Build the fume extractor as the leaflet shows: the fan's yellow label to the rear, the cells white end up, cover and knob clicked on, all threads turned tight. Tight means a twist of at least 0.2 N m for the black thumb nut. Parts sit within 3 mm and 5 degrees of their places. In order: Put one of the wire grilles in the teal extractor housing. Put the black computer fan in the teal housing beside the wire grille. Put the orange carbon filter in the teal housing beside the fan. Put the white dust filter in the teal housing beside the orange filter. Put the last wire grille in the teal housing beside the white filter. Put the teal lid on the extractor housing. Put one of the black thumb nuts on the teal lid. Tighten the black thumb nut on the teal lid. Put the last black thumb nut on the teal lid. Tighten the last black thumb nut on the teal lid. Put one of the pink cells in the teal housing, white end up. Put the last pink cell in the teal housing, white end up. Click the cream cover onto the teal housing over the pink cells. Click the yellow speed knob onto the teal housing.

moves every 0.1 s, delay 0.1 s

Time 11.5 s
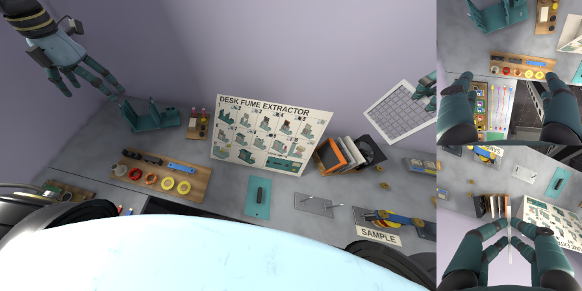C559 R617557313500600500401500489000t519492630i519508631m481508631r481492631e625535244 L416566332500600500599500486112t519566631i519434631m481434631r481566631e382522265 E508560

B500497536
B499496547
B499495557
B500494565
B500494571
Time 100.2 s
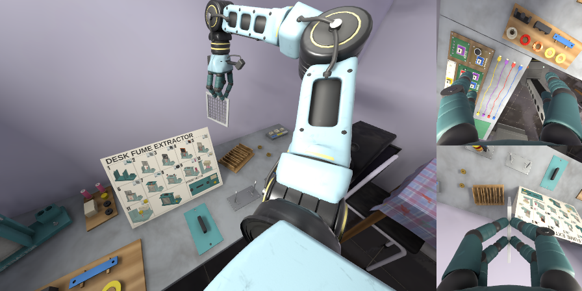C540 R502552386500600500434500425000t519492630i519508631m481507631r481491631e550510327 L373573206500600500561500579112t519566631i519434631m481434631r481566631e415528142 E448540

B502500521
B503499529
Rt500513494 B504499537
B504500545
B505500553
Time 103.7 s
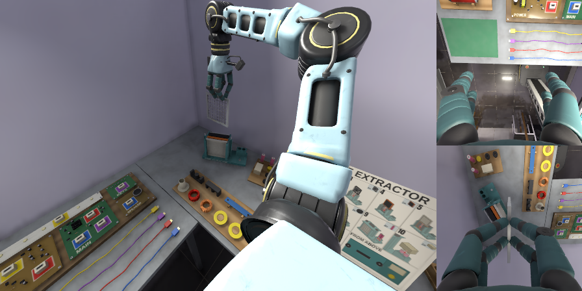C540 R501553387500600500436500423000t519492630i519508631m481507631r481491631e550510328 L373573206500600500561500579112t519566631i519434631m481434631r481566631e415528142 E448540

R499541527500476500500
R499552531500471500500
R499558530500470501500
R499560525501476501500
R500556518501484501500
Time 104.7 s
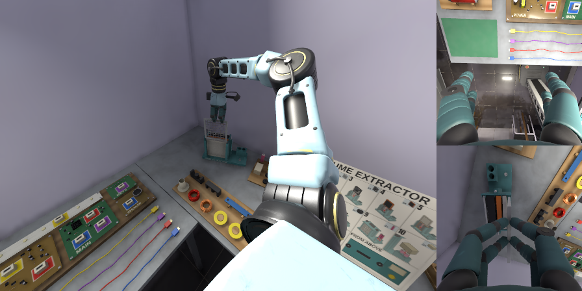C540 R500588402500600500476500403000t519492630i519508631m481507631r481491631e543525339 L373572205500600500561500579112t519566631i519434631m481434631r481566631e415528142 E448540

hold
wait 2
R501500499500500501500
R501502499
R502503499
R502505499
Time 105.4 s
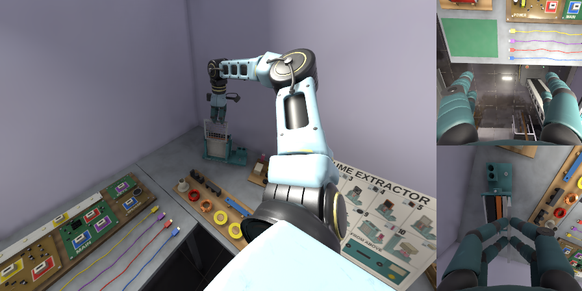C540 R500589402499600500476500403000t519492630i519508631m481507631r481491631e544525339 L373573205500600500561500579112t519566631i519434631m481434631r481566631e415528142 E448540

R501505499
R501506499
R500506499
R501506499
R501506499
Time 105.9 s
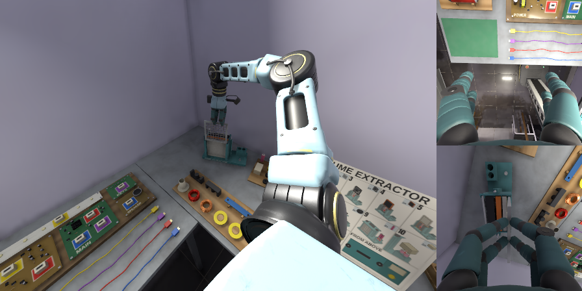C540 R501591402499600500476500403000t519492630i519508631m481507631r481491631e544526339 L373572206500600500561500579112t519566631i519434631m481434631r481566631e415528142 E448540

R501505499
R501505499
R500505499t500512495
hold
R500502498
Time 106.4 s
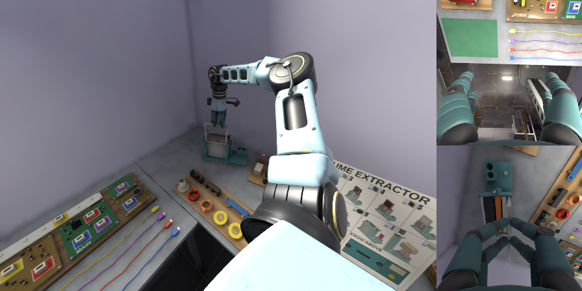C540 R501594402499600500476500403000t519492630i519508631m481507631r481491631e544527340 L373572206500600500561500579112t519566631i519434631m481434631r481566631e415528142 E448540

hold
hold
R501499499
hold
R501504499
R501513499
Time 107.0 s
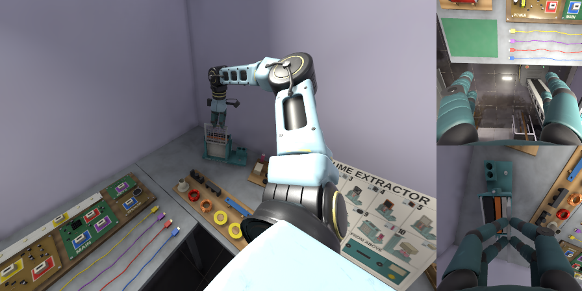C540 R501595402499600500476500403000t519492631i519508630m481507631r481491631e544527340 L373572206500600500561500579112t519566631i519434631m481434631r481566631e415528142 E448540

R501525499
R501537499
R501544499
R501546499
R501541499
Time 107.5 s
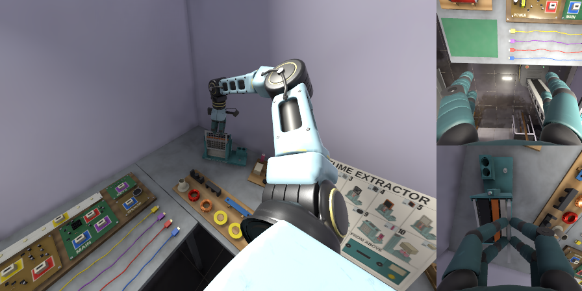C540 R501608402499600499476499403000t519492631i519508630m481507631r481491631e543530342 L373572206500600500561500579112t519566631i519434631m481434631r481566631e415528142 E448540

R501532498
R500521498t500506497i500489495m500488494r500513494
Rt500499500i500499500m500501500r500501500
Rt500498500i500502500m500502500r500498500
Rt500496500i500504500m500504500r500496500
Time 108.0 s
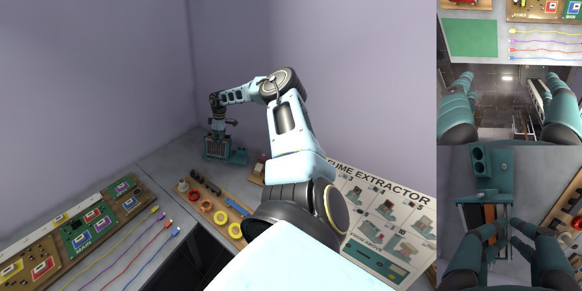C540 R501619402499600500476500403002t519490631i519509631m481509631r481490631e542535343 L373572205500600500561500579112t519566631i519434631m481434631r481566631e415528142 E448540

Rt500495500i500506500m500506500r500495500
Rt500495500i500506500m500506500r500495500
R501499499t500497500i500504500m500504500r500497500
hold
hold
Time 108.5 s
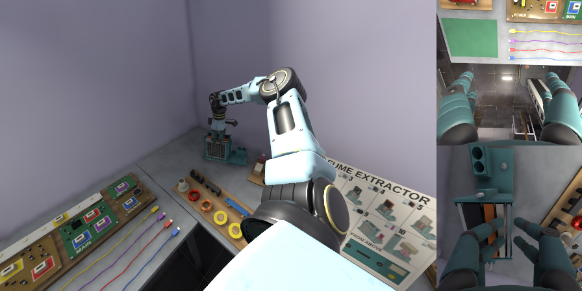C540 R501619402499600500476500403014t519484631i519515631m481515631r481485631e542535343 L373573206500600500561500579112t519566631i519434631m481434631r481566631e415528142 E448540

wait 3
R501488498 Lt500488500i500512500m500512500r500488500
R501475497
R501457492e512485493 Lt500489500i500511500m500511500r500489500
R501444485e518480489 Lt500489499i500510499m500510499r500490499
R502435477 Lt500489500i500511500m500511500r500489500
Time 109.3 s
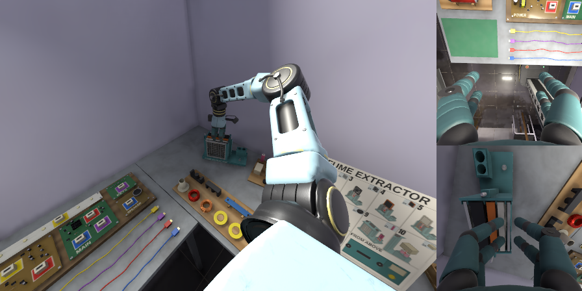C540 R501612401499600500476500403015t519484631i519516631m481516631r481485631e544532342 L373572205500600500561500579094t519554631i519445631m481445631r481555631e415528142 E448540

R503432470500500499500 Lt500489500i500511500m500511500r500489500
R503435467 Lt500488500i500512500m500512500r500488500
R503441467 Lt500488500i500511500m500511500r500489500
R503454473 Lt500488500i500511500m500511500r500489500
R502466480 Lt500488500i500512500m500512500r500488500
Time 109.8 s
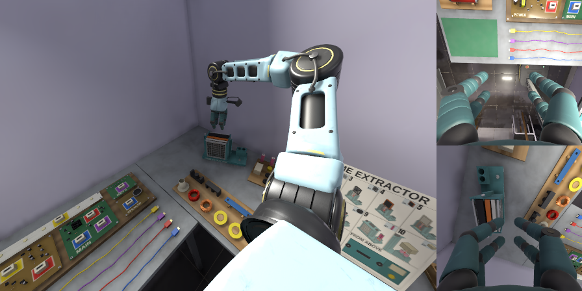C540 R501586391499600501476501403015t519484631i519516631m481516631r481485631e554522335 L373572206500600500561500579062t519537631i519460631m481460631r481540631e415528142 E448540

R502480488499500499500 Lt500488500i500512500m500512500r500488500
R501490493 Lt500495500i500512500m500512500r500488500
Lt500495500i500505500m500505500r500494500
Lt500498500i500505500m500505500r500495500
Lt500492498i500510497m500510497r500490497
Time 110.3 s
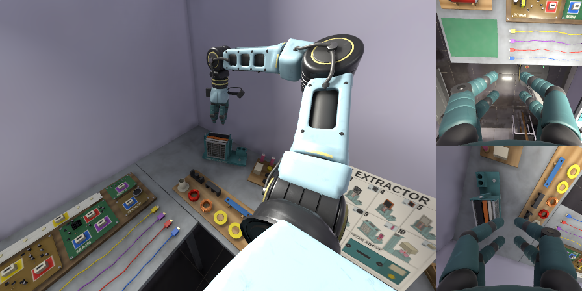C540 R501578386500600500476500403015t519484631i519516631m481516631r481485631e556519332 L373573206500600500561500579033t519524631i519475631m481475631r481525631e415528142 E448540

Lt500499499i500502499m500502499r500498499
Lt500501500i500501500m500501500
Lt500503501r500503501
L502499498
hold
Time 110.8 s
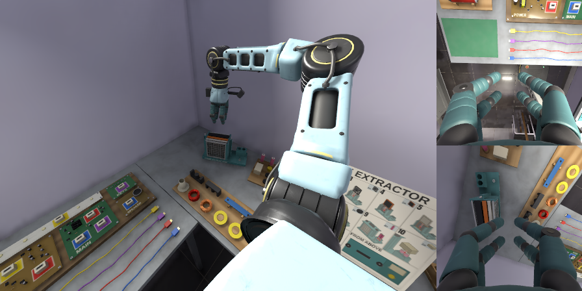C540 R501577386500600500476500403015t519484631i519516631m481516631r481485631e556519332 L373572206500600500561500579027t519522631i519479631m481479631r481521630e415528142 E448540

hold
hold
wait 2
L500502497
L499506493502502499500
L498514488504505497500e500518490
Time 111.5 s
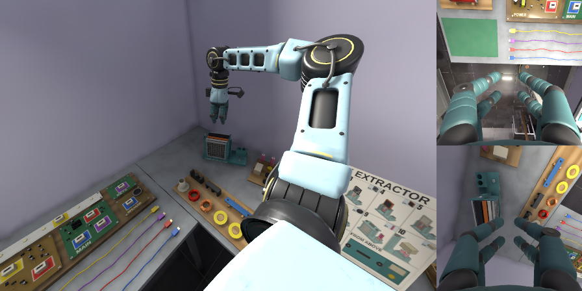C540 R501578386500600500476500403015t519484631i519516631m481516631r481485631e556519332 L373572205500600500561500579028t519522631i519478631m481478631r481522631e415529142 E448540

L498524485507508495500e501529485
L500534486510513493500e500541483
L505545494513519491500e496553487
L511554509516527490500e492564493
L520560530518536491500e487572505
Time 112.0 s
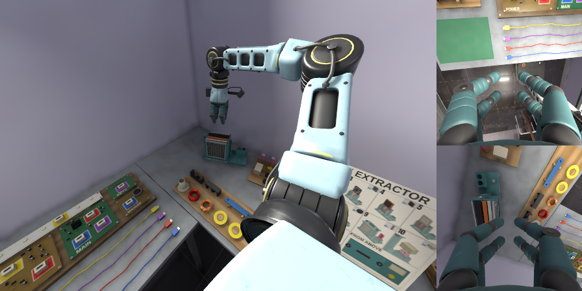C540 R501577386500600500476500403015t519484631i519516631m481516631r481485631e556519332 L373583201508599510571487570028t519522631i519478631m481478631r481522631e415542136 E448540

R501500500 L530560553520545492500e480576523
L543553578522555496500e474575542
L555541598522564500500e468567562
L568527609522571505500e466551579
L578513609520576511500e467532592
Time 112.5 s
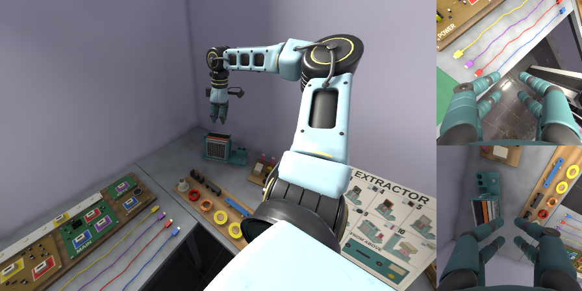C540 R501577386500600500476500403015t519484631i519516631m481516631r481485631e556519332 L386606224531592524594467507028t519522631i519478631m481478631r481522631e407572146 E448540

L585502601518578516500e472513598
L587496586514576520500e478495599
L582494568511573523500e486482594
L572495550507566525500e494473585
L559498534504558524500e501470572
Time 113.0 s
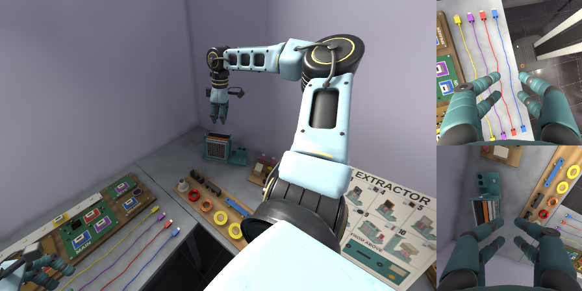C540 R502578386500600500476500403015t519484631i519516631m481516631r481485631e556519331 L418609263530595509551492414028t519522631i519478631m481478631r481522631e396578184 E448540

L545500522502548522500e505469558
L532502513501537518500e506473542
L520501506500525513500e505479528
L510501502
L504500500500506503500
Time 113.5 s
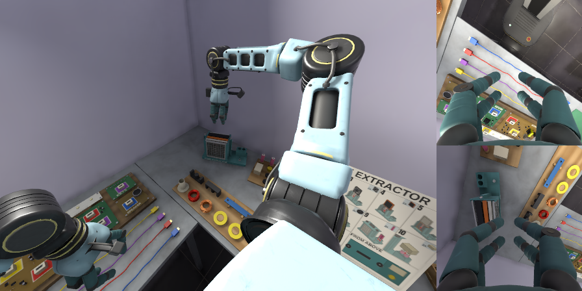C540 R501578386500600500476500403015t519484631i519516631m481516631r481485631e556519331 L436609273503600500488500401028t519522631i519478631m481478631r481522631e396567207 E448540

hold
hold
hold
hold
B500500497
B500500491
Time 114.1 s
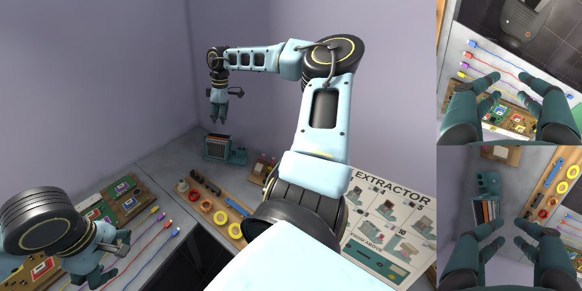C540 R501578386500600500476500403015t519484631i519516631m481516631r481485631e556519331 L437609273500600500482500402028t519522631i519478631m481478631r481522631e397565209 E448540

B500500485
B500501480
B501501476
B501501470
B501501465
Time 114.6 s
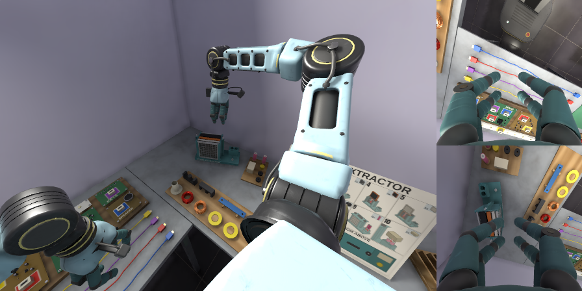C540 R501578386500600500476500403015t519484631i519516631m481516631r481485631e555519332 L437609273500600500483500402028t519522631i519478631m481478631r481522631e397565208 E448540

B500501460
B500501455
B501501450
B501501446
B501501442
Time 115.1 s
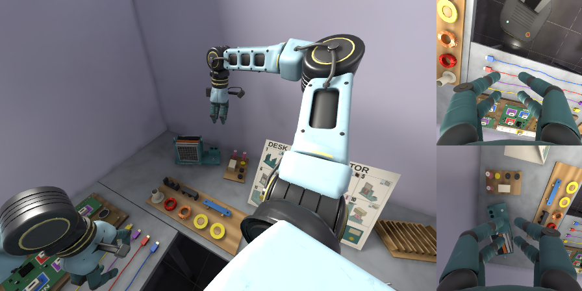C540 R501578386500600500476500403015t519484631i519516631m481516631r481485631e556519331 L437609273500600500483500402028t519522631i519478631m481478631r481522631e397565209 E448540

B501501439
B501502435
B501502431
B501502427
B501501425
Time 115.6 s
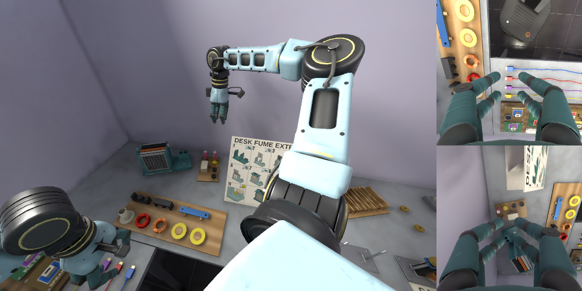C540 R501578386500600500476500403015t519484631i519516631m481516631r481485631e553519333 L437609273500600500483500402028t519522631i519478631m481478631r481522631e397565206 E448540

B501501423
B501502420
B501502418
B501502416
B501502415
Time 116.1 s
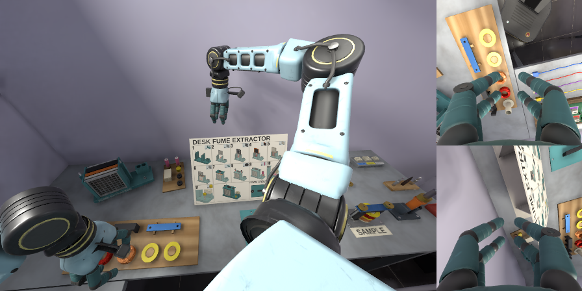C540 R501578386500600500476500403015t519484631i519516631m481516631r481485631e553519333 L437609273500600500483500402028t519522631i519478631m481478631r481522631e397565205 E448540

B502502415
B502502414
B501502414
B501502414
B501502414
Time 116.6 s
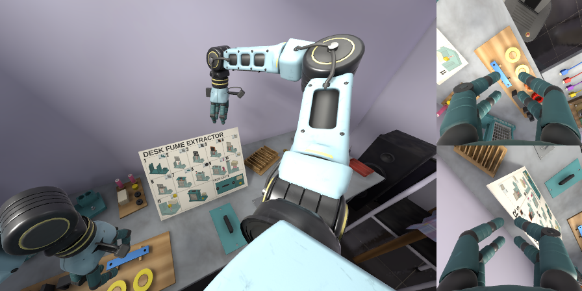C540 R501578386500600500476500403015t519484631i519516631m481516631r481485631e553519333 L437609273500600500483500402028t519522631i519478631m481478631r481522631e398565205 E448540

B501502414
B501502416
B502502418
B502502419
B501502421
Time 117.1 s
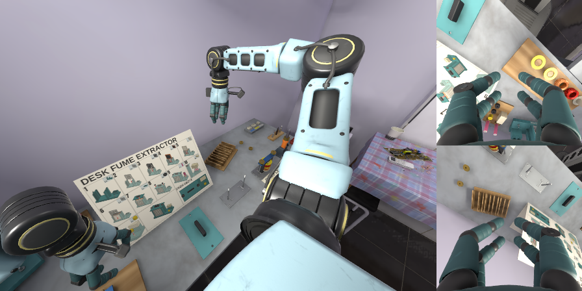C540 R501578386500600500476500403015t519484631i519516631m481516631r481485631e553519333 L437609273500600500483500402028t519522631i519478631m481478631r481522631e397565206 E448540

B501502424
B501501427
B501501430
B501502433
B501502436
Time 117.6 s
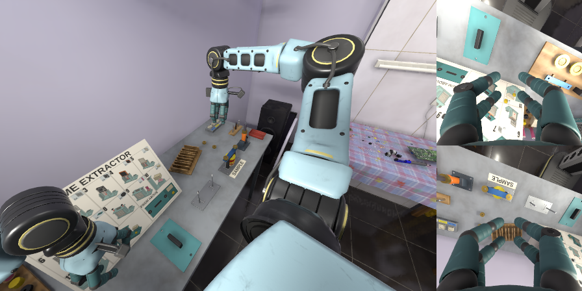C540 R501578386500600500476500403015t519484631i519516631m481516631r481485631e556519331 L437609273500600500483500402028t519522631i519478631m481478631r481522631e397565209 E448540

B501501440
B501501445
B501501449
B501501453
B501501458
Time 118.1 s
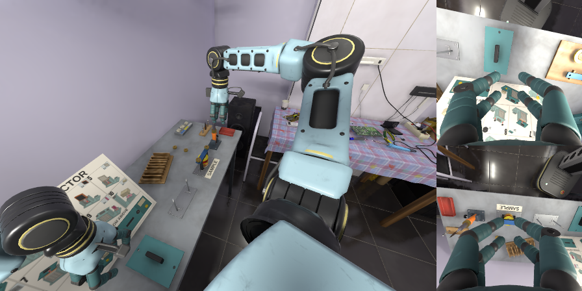C540 R501578386500600500476500403015t519484631i519516631m481516631r481485631e554519332 L437609273500600500483500402028t519522631i519478631m481478631r481522631e397565207 E448540

B500501463
B500501468
B500501473
B500501478
B500500484
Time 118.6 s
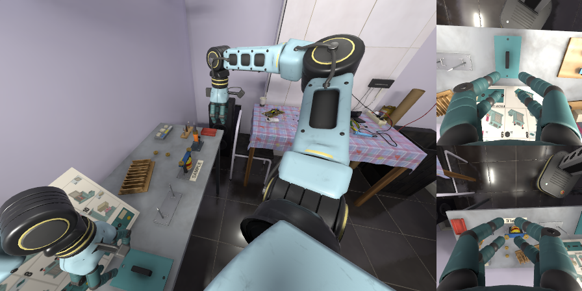C540 R501578386500600500476500403015t519484631i519516631m481516631r481485631e555519332 L437609273500600500483500402028t519522631i519478631m481478631r481522631e397565208 E448540

B501500489
hold
hold
hold
hold
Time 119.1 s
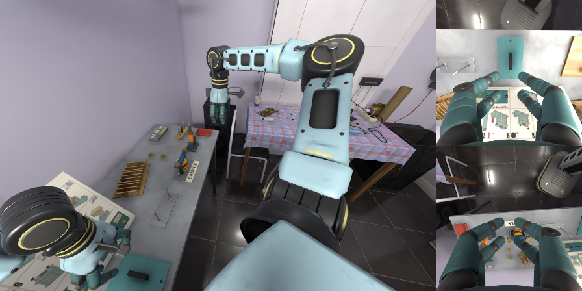C540 R501578386500600500476500403015t519484631i519516631m481516631r481485631e556519331 L437609273500600500483500402028t519522631i519478631m481478631r481522631e397565209 E448540

hold
hold
hold
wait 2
E507500
E527500
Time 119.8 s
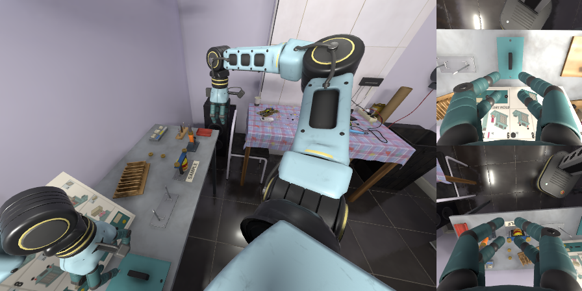C540 R502578386500600500476500403015t519484631i519516631m481516631r481485631e556519331 L437609273500600500482500402028t519522631i519478631m481478631r481522631e397565209 E448540

E556501
E587502
E616503
E639503
E654503
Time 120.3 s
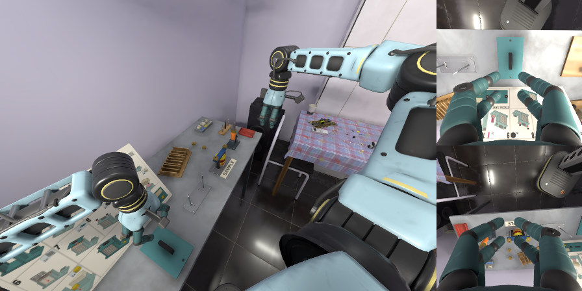C541 R561577373500600500440500420015t519484631i519516631m481516631r481485631e591519302 L459609295500600500446500416028t519522631i519478631m481478631r481522631e397565251 E471541

E661503
E658504
E647504
E628503
E601502
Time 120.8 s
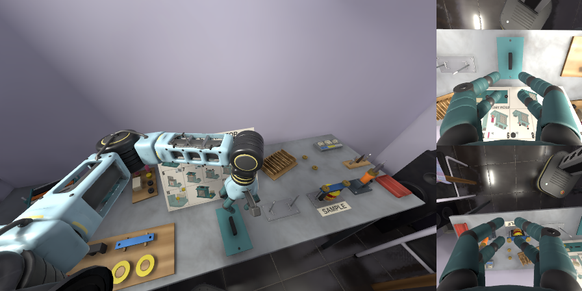C542 R648577281500600500400500490015t519484631i519516631m481516631r481485631e615518211 L521608304500600500401500484028t519522631i519478631m481478631r481522631e447565320 E518542

E568501
hold
hold
hold
hold
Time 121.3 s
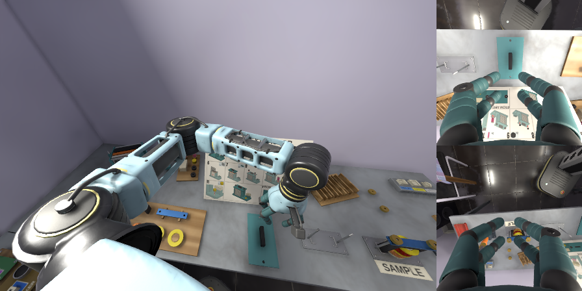C542 R656577235500600500402500520015t519484631i519516631m481516631r481485631e604518178 L542608295500600500401500514028t519522631i519478631m481478631r481522631e476564332 E536542

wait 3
L498509500
L498519499
L497533499
L496544499
L496554499500499499500
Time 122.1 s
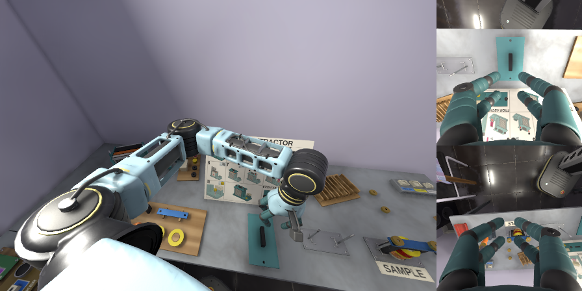C542 R656577234500600500402500521015t519484631i519516631m481516631r481485631e604518178 L542613295500600500401500514028t519522631i519478631m481478631r481522631e476567332 E536542

L496559499
L496557499
L496551499
L496540499
L497528499
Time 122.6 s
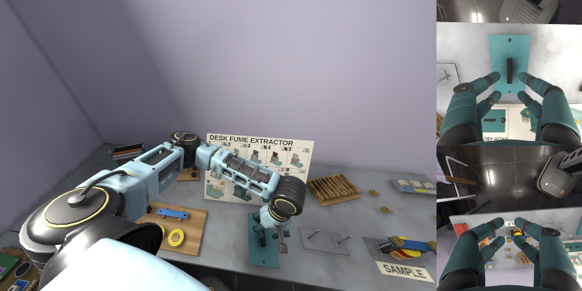C542 R656577234500600500402500521015t519484631i519516631m481516631r481485631e604518178 L541636294500600500401500513028t519522631i519478631m481478631r481522631e473577330 E536542

L498516499
hold
L498502500500499500500
hold
hold
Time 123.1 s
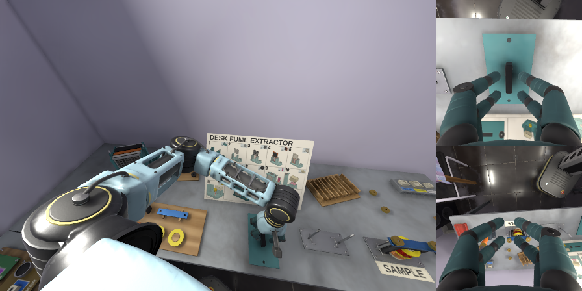C542 R656577234500600500402500521015t519484631i519516631m481516631r481485631e604518178 L541643294500600500401500513028t519522631i519478631m481478631r481522631e473580329 E536542

hold
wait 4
L499509501e503500499
L500517501
L500522500
L499520500t500495500i500505500m500505500r500495500
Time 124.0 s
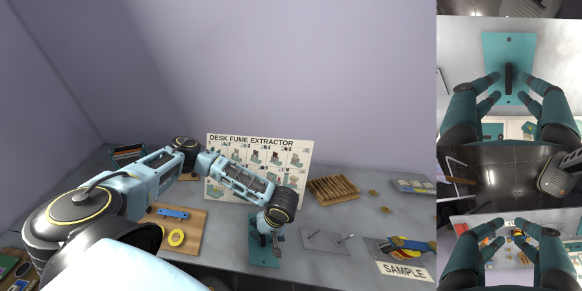C542 R656577234500600500402500521015t519484631i519516631m481516631r481485631e604518178 L541646295500600500401500512028t519522631i519478631m481478631r481522631e473580329 E536542

L499513500501500499500
Lt500495500i500505500m500505500r500495500
Lt500495500i500505500m500505500r500495500
Lt500495500i500505500m500505500r500495500
Lt500495500i500505500m500505500r500495500
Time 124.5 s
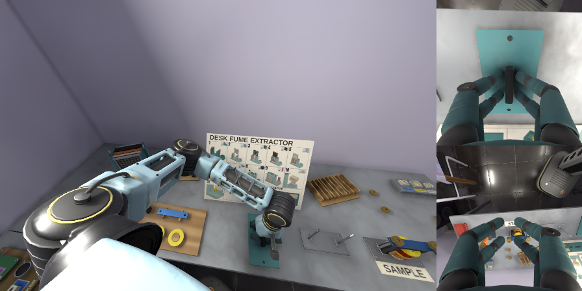C542 R656577234500600500402500520015t519484631i519516631m481516631r481485631e604518178 L541651295500600501401500512017t519516631i519484631m481484631r481517631e473582328 E536542

Lt500495500i500505500m500505500r500495500
Lt500499500i500501500m500501500r500499500
Lt500492496i500512495m500512495r500488495
Lt500484492i500524487m500524487r500477488
Lt500479488i500531481m500531481r500470482
Lt500480490
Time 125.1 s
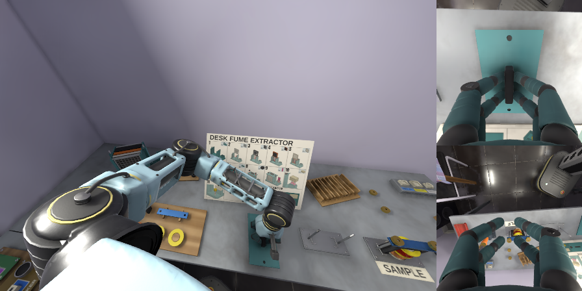C542 R656577234500600500402500521015t519484631i519516631m481516631r481485631e604518178 L541651295500600501401500512009t519512631i519487631m481487631r481512631e473582328 E536542

hold
hold
Lt500481490
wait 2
L498489500
L497476501
L494458503500499500500
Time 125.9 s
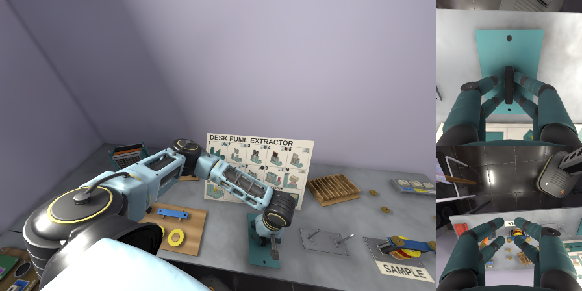C542 R656577234500600500402500521015t519484631i519516631m481516631r481485631e604518178 L541649295500600501401500512008t519511630i519488631m481488631r481512630e473582328 E536542

L490444506
L482435511500497500500
L474433517500494500500
L463437523500491500500e462469514
L455443528500488501500
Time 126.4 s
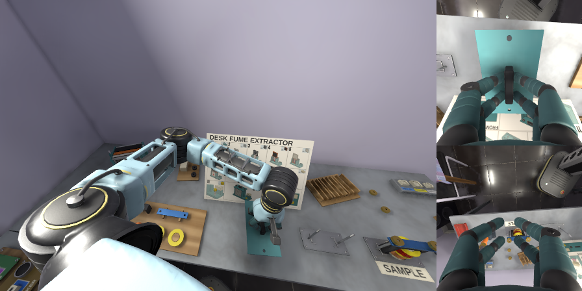C542 R656577234500600500402500520015t519484631i519516631m481516631r481485631e604518178 L535626299501600501400501508008t519511630i519488631m481488631r481512630e467574333 E536542

L447452533500484501500
L441460535500480501500
L436470537500476501500
L433477537500474501500
L431485536500471501500
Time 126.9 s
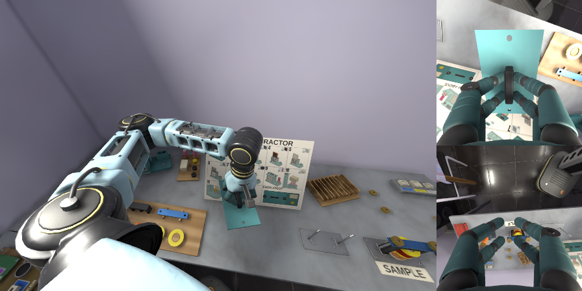C542 R657577234500600500402500521015t519484631i519516631m481516631r481485631e604518178 L513609312501600501402501482008t519511630i519488631m481488631r481512630e443564335 E536542

L430490535500469501500
L429494534500467501500
L429497533500466501500
L429499531500465501500
L428500531501464501500
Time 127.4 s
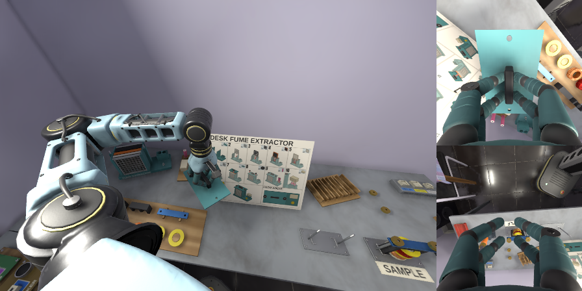C542 R657577234500600500402500521015t519484631i519516631m481516631r481485631e605518178 L486606327501600501419501442008t519511630i519488631m481488631r481512630e412557321 E536542

L428500529501464501500e455483443
L427500528501464501500e465487445
L427500526501464500500e471488445
L426500526501465500500e478489450
L425500524500466500500e483491455
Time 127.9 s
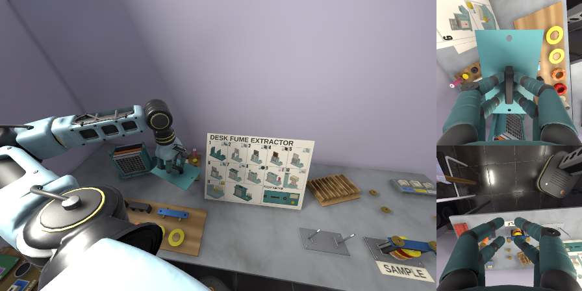C542 R657577234500600500402500521015t519484631i519516631m481516631r481485631e605518178 L457606339500600501457501410008t519511630i519488631m481488631r481512630e393550298 E536542

L424500523500467501500e488492462
L423501522501468501500e491493466
L423501521501470501500e494495473
L422501519501473501500e496498479
L422500517501476501500
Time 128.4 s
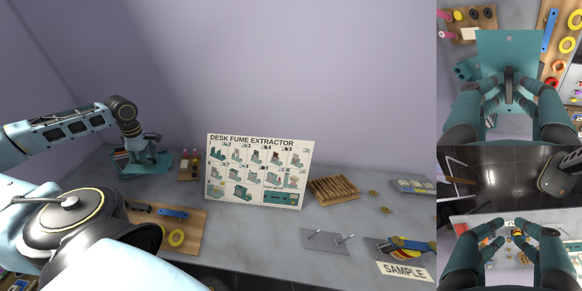C542 R657577234500600500402500521015t519484631i519516631m481516631r481485631e605518178 L427606348500600501500501400008t519511630i519488631m481488631r481512630e388547282 E536542

L427500515501479501500t500482491
L434500512501483501500
L447500509501488501500
L461500506501492501500
L477499503
